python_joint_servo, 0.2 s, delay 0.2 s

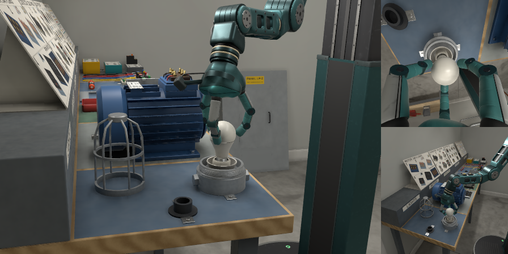R joints -29 27 67 7 -64 165, 497 241 133, -11 -11 -99, -73 -67 16, 58, tips 0 -37 152, 33 19 153, -32 18 152. Torso joints 842. Base. Camera 928 1007 387, -40 -88 -27, -91 41 2
arm.servo_j([-0.512, 0.470, 1.172, 0.124, -1.117, 2.887])
arm.gripper.move(0.058)
arm.move_thumb(0.000, -0.037, 0.152)
arm.move_index(0.033, 0.019, 0.153)
arm.move_middle(-0.032, 0.018, 0.152)
torso.move(0.842)
base.move(0.000, 0.000, 0.000)

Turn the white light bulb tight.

arm.servo_j([-0.476, 0.505, 1.111, 0.410, -1.269, 2.228])
arm.gripper.move(0.066)
arm.move_thumb(0.000, -0.041, 0.152)
arm.move_index(0.037, 0.021, 0.153)
arm.move_middle(-0.036, 0.021, 0.152)
